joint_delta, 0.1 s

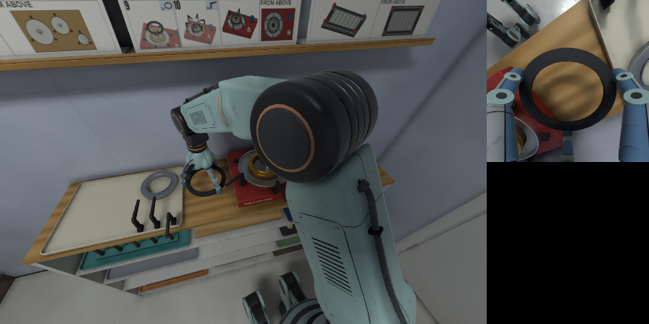R joints -18 19 88 -5 62 0, 480 154 100, -1 -1 -100, 94 35 -1, 141, tips 0 -80 147, 68 39 147, -67 38 147. Torso joints 151. Base. Head -23 45. Camera 58 179 584, 65 -27 -71, -39 -92 0

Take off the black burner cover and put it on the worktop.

R504520526500453498485t499518504i475486506m525485504 B500500500 E501500
